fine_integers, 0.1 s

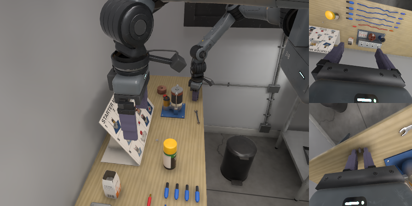R 367 -427 13, 0 1 -100, 26 96 1, 22. L 518 322 479, 0 0 -100, 0 100 0, 94. Base. Camera 407 676 797, 15 -78 -60, -99 -17 -3
36727,-42711,1278,4184,31115,86,2164,51810,32168,47885,8,31383,6,9400,0,0,0

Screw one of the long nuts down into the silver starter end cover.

36707,-42704,1350,4181,31064,21,0,51806,32153,47907,7,31384,6,9400,14,3,0
